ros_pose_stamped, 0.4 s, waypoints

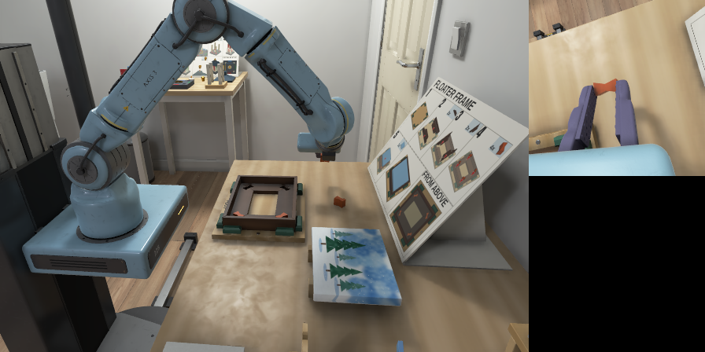R 594 183 882, 7 71 -70, 100 -9 2, 23. Camera 525 -696 1249, -11 89 -44, 99 11 -3
pose: {position: {x: 0.5938, y: 0.1825, z: 0.8825}, orientation: {x: -0.679, y: -0.625, z: -0.288, w: 0.255}}
gripper: {position: 0.0225}

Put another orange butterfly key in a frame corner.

pose: {position: {x: 0.5237, y: 0.1196, z: 0.9031}, orientation: {x: -0.798, y: -0.462, z: -0.337, w: 0.191}}
gripper: {position: 0.0000}
